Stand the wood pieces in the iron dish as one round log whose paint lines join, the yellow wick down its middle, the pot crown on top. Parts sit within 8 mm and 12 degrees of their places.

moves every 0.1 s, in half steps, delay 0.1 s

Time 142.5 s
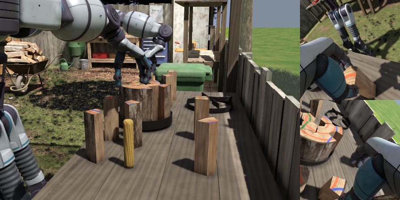C515 R480558535500600500580500561089t521503653i530612655m506612654e418495411 L496579696501600501574499567043t521474653i529408654m505414654e415492720

L501462491499492498500
L501440478499482498500
L498434467500466500500e471478515
L497444458500450500500e463480520
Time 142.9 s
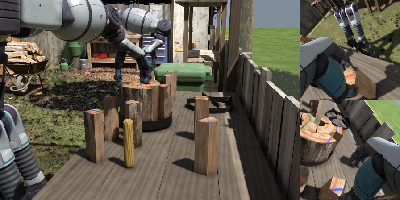C515 R481558535500600500580500561089t521503653i530612655m506612654e418495411 L496570693502600501567498574043t521474653i529408654m505414654e412490722

L499460458498438501500e451490524
L498474460498434501500e446498527
L499478464497434499500e442500528
L498482465497434499500e440500527
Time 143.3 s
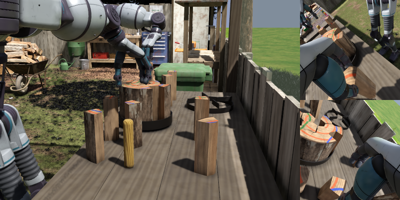C515 R481558535500600500580500561089t521503653i530612655m506612654e418494411 L496562684501600502528498596043t521474653i529408654m505414654e403487726

L498486465497434499500e439502525
L499482464497434497500e438502523
L499490464497436499500e441504520
L499492464497438499500e449504517
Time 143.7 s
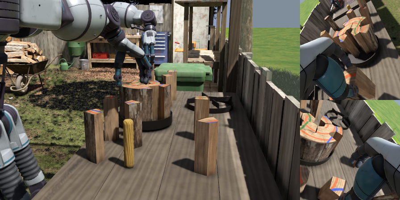C515 R480558535500600500580500561089t521503653i530612655m506612654e418495411 L496559676500600501480499598043t521474653i529408654m505414654e390487731

L500490466499440496500e452502514
L499496468499444498500e459504511
L500488470499448496500e465500509
L498494471499452498500
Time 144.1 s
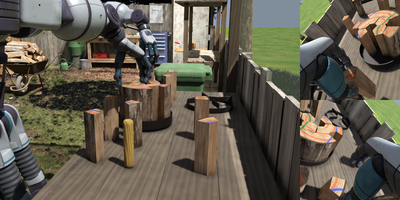C515 R481558535501600500580500561089t521503653i530612655m506612654e418494411 L496557669501600501440500580043t521474653i529408654m505414654e381487734

L498498473499454498500
L503494473499454498500
L500496472499454498500
L498496473499454498500
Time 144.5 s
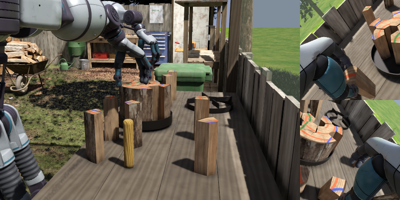C515 R480558535500600500580500561089t521503653i530612655m506612654e418495411 L496557664501600500416500555042t521474653i529408654m505414654e378487735

L498496473499454498500
L500496472500454500500
L500496470500454500500e529484491
L500498470500452500500
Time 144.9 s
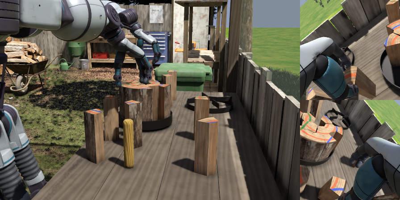C515 R480558535500600500580500561089t521503653i530612655m506612654e418495411 L496556658501600500403501523042t521474653i529408654m505414654e379487735

L500496470500450500500
L499496468500446500500
L500496466502444499500
L501498463502440499500t502466490m501513496e585472464
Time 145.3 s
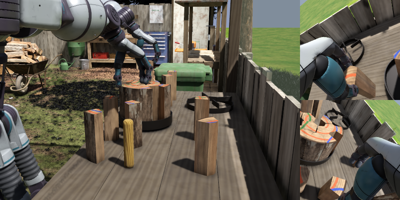C515 R480558535500600500580500561089t521503653i530612655m506612654e418495411 L496555651501600500401501485042t521474653i529408654m505414654e389483732

L501496461500436500500e593468457
L500494460500436500500e598470449
L498498460503436501500e604476440
L501496461503434501500e603478434
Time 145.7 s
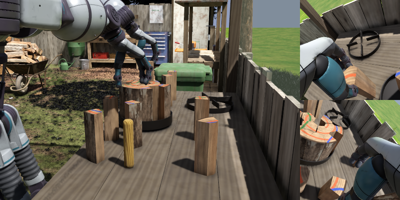C515 R480558535500600500580500561089t521503653i530612655m506612654e418495411 L496555643503600499419502442043t520474653i529408654m505414654e407478723

L500498460501434504500e599482429
L500500460501434504500e594490427
L500502453501434502500e590490422
L498514448501436504500e588472410
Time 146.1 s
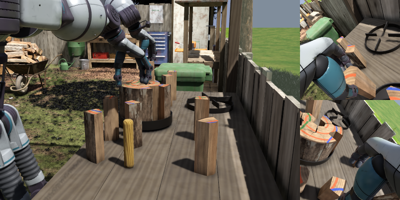C515 R481558535500600500580500561089t521503653i530612655m506612654e418494411 L496554634503600500456501410043t520474653i529408654m505413654e427475709

L498530449501444504500e578458407
L500542455501456502500e561478422
L497552469501472502500e543512450
L500540487501488502500e523518476
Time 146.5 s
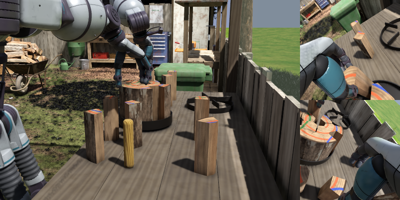C515 R481558535500600500580500561089t521503653i530612655m506612654e418494411 L496560625503600501490501401043t520474653i529408654m505413654e443470692

L497524499
hold
hold
L499498498
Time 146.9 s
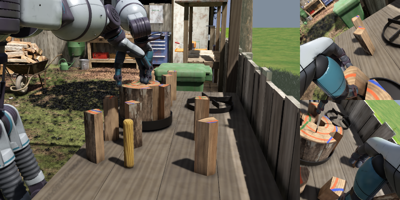C515 R481558535500600500579500561089t521503653i530612655m506612654e418494411 L496566624502600501495501400043t520474653i529408654m505413655e446472689

hold
hold
L499500498
L499502496500498500500
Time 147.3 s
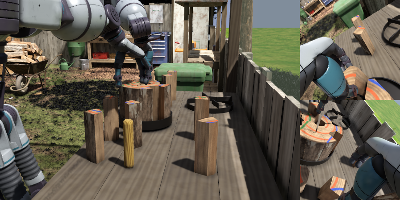C515 R481558535500600500580500561089t521503653i530612655m506612654e418494411 L496567623502600501495501400043t520474653i529408654m505413655e446473689

L498504490
L501504485
L501502480
L499502479
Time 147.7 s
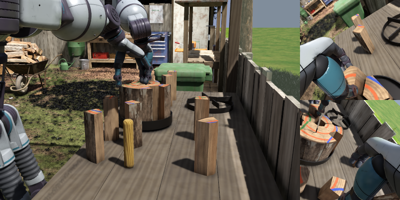C515 R480558535500600500580500561089t521503653i530612655m506612654e418494411 L496568621502600501496501400043t520474653i529408654m505413655e447473687

L499504479
L497504482
L500504487
L500504494
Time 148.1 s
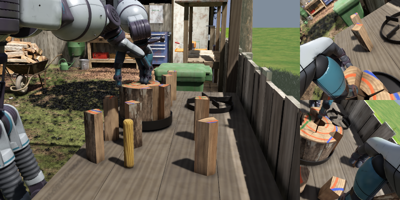C515 R480558535500600500580500561089t521503653i530612655m506612654e418494411 L496569617502600501496501400043t520474653i529408654m505413655e450474684

L499510498
L500518500
L500522500
L500520500e505506496
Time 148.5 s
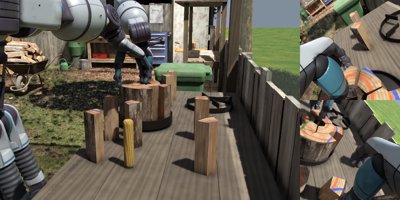C515 R480558535500600500580500561089t521503653i530612655m506612654e418494411 L496572616502600501496501400043t520474653i529408654m505413655e451476683

L499514498e503502497
L499508498e501502497
L500502500
hold
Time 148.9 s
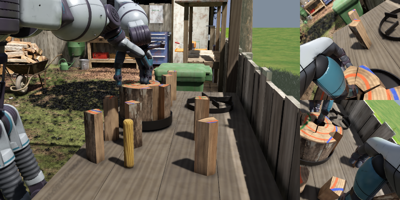C515 R481558535500600500580500561089t521503653i530612655m506612654e418494411 L496575616502600501496501400043t520474653i529408654m505413655e451477682

hold
hold
Lt498495499i500498500m500492500
Lt496512499i500487500m500489500
Lt496516499i500486500m500489499
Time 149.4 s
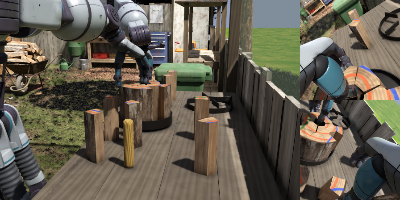C515 R480558535500600500580500561089t521503653i530612655m506612654e418494411 L496575616502600501496501400044t520474653i529407654m505412655e451477682

Lt498516499i500488499m500492499
L500502500t500502500i500501500m501500500
Lt501493501i500506501m500503501
Lt501491501i501507501m500504501
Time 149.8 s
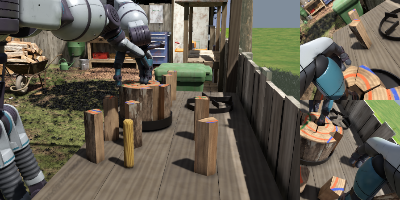C515 R480558535500600500580500561089t521503653i530612655m506612654e418494411 L496575616502600501496501400071t516488652i529394654m506401654e451477682

Lt501493500m500503500
hold
Lt500498500
hold
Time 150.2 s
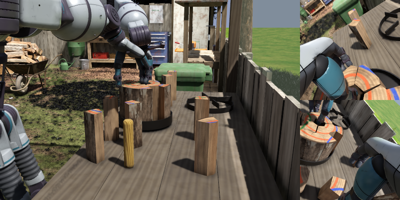C515 R480558535500600500580500561089t521503653i530612655m506612654e418494411 L496575616502600501496501400055t517478653i530400655m506405654e452478682

hold
R500514500t500505500i500496500m500496500 L500486500t504506501i500499500m500494500
R500530500t500507500i500495500m500495500 L501470502t504510501i500496500m500491500
R500548500i500495500m500495500 L501448508t503512500i500493500m500489500
R500560500t500506500i500495500m500495500 L504430522t501512500i500490500m500489500e477460524
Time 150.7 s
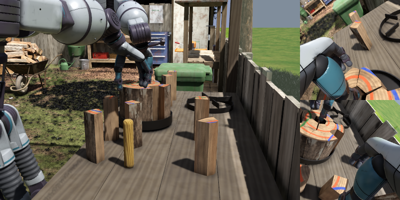C515 R481562535500600500580500561079t521508653i530608655m506608654e418496411 L496571617502600501496501400067t521485654i530398655m506398654e451476683

R500566500t500505500i500495500m500495500 L514426550e462458542
R500564500t500505500i500495500m500495500 L521436580e449466557
R499550503t500505500i500495500m500495500 L525452602e440480567
R499532503t500504500i500495500m500495500 L529466613e438488568
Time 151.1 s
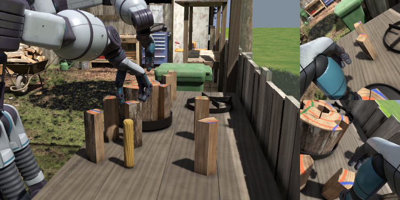C515 R480576534500600500580500561067t521514653i530602655m506602654e419502411 L499556629502600501496501400085t521495654i530389655m506390654e443468691

R501516502t500504500i500495500m500495500 L531478619500500500500e438496563
R500508500t500504500i500495500m500495500 L531484619e441502558
Rt500504500i500495500m500495500 L531484619e441504554
Rt500504500i500495500m500495500 L531492619e447508547
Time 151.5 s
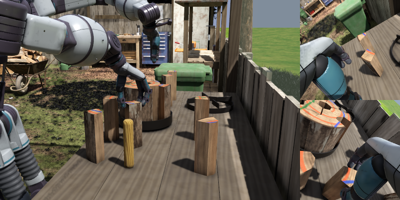C515 R481579535500600500579499561056t521519653i530596655m506596654e419504412 L506551655501600500496500400085t521495654i530389655m506389654e430467705

Rt500504500i500495500m500495500 L532498620e451512542
Rt500504500i500495500m499500500 L532498620499500498500e454512536
Rt500504500i500495500m500502500 L532500620e457512533
Rt500498500i500495500 L531502619e467512525
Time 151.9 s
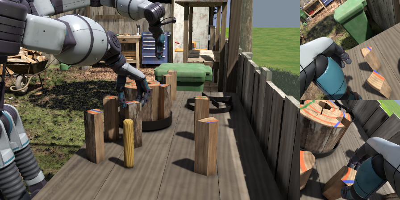C515 R481579535500600500579499561048t522523653i530590655m506593655e419504412 L512550681501600499496499400086t521495654i530389655m506389654e419469714

R499500498t500505499i500496499m500497499 L530500608502500499500e475508518
Rt501519496i500489497m500492498 L526496593
Rt503532492i500482495m500488497 L518500566
Rt503534491i499480494m500488497 L510502539
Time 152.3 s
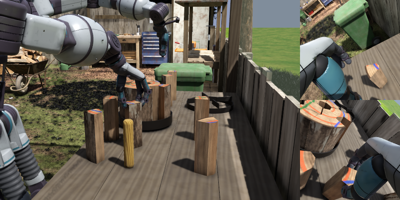C515 R481579535500600500580500561044t521525653i530587654m506592654e419504412 L518550703500600499496500400086t521495654i530389655m506389654e413471719

Rt503534491i499478494m500487497 L506500517
hold
hold
hold
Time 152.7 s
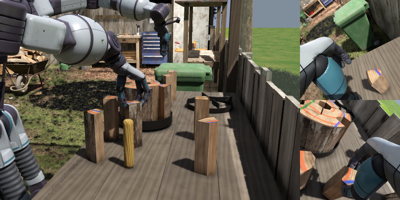C515 R480579535500600500580500561042t522526653i530587654m505591654e419504412 L519550707501600500496500400086t521495654i530389655m506389654e412472719

hold
hold
R500488500
R501472502
R501442504
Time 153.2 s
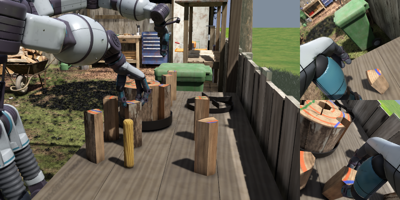C515 R480578535500600500580500561043t522526653i530587654m505591654e419504412 L519551707501600500496500400086t521495654i530389655m506389654e412473719

R501416508e504460499
R502392516e512450504
R502380527498498501500e522448513
R505376541498496501500e534446524
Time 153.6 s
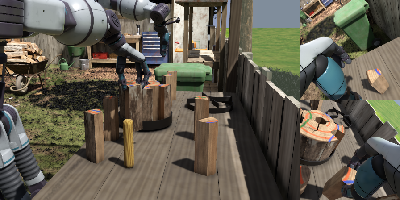C515 R481559537500600500579500561042t522526653i530586654m505591654e420496412 L519550707501600500496500400086t521495654i530389655m506389654e412473720

R506382551500490500500e542446531
R506404555500476500500e542456533
R506424557500460500500e538466533
R508442555500446500500e539476535
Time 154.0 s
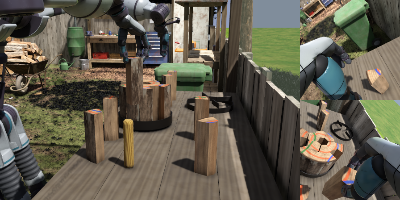C515 R481538546501600499573500568042t522526653i530586654m505591654e428486418 L519551707501600500496500400086t521495654i530389655m506389654e412473720

R508454555503438501500e541488536
R508466555503436501500e548500542
R508466557502434499500e553504551
R509472559500434500500e559508561
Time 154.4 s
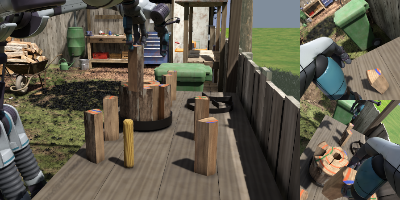C515 R483527560501600500532500595042t522526653i530586654m505591654e437482426 L519550707501600500496500400086t521495654i530389655m506389654e412473720

R508480561500434500500e563514571
R508482561500434500500e566516580
R506484562500436500500e564516587
R507490564500436500500e565518595
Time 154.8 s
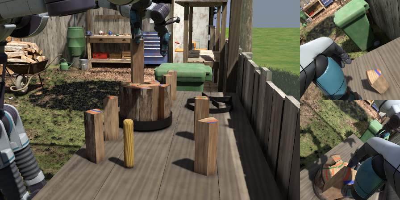C515 R484522572501600500483500598042t522526653i530586654m505591654e451485441 L519550707501600500496500400086t521495654i530389655m506389654e412472719

R509488565500434500500e560512604
R507496564500434500500e556512611
R507494564499436498500e551506613
R507498564499436498500e545504620
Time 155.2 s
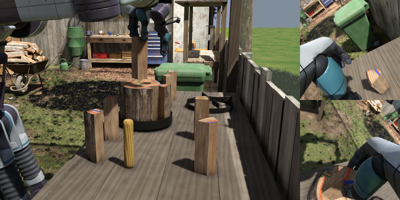C515 R486521586501600501438500578042t522526653i530586654m505591654e464488463 L519550707501600500496500400086t521495654i530389655m506389654e412472719

R507496566499434498500e538498625
R507492566499434498500e531492629
R505496566497436497500t502534490i500479494m501488496e523490632
R507496576497436497500e516480641
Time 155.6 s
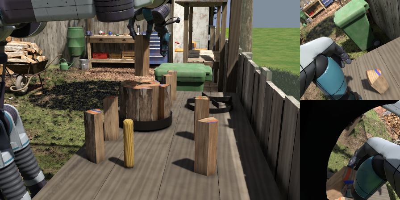C515 R488520600500600502408499540042t522526653i530586654m505591654e472489489 L519550707501600500496500400086t521495654i530389655m506389654e412472719

R509492586499438496500e505452645
R509492599499454496500e495452643
R510494603499474496500e486454633
R509516586499488496500e483458602
